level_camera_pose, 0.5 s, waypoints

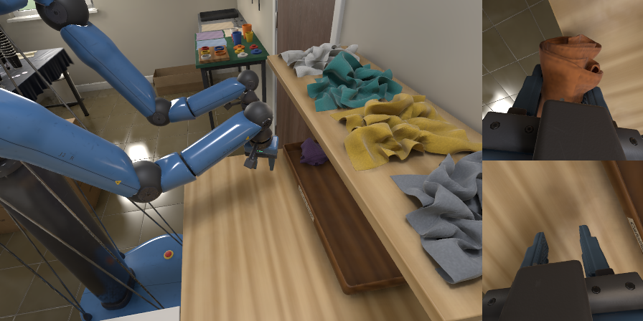R 29 564 639, 5 97 26, 97 1 -23, 44. L 3 596 849, 4 100 -2, -43 0 -90, 49. Base. Camera 668, -5 65 76, 100 8 0
R507641410505597526597501477044 L501649462504600498457500410049 B500500500

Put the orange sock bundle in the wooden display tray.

B508490517
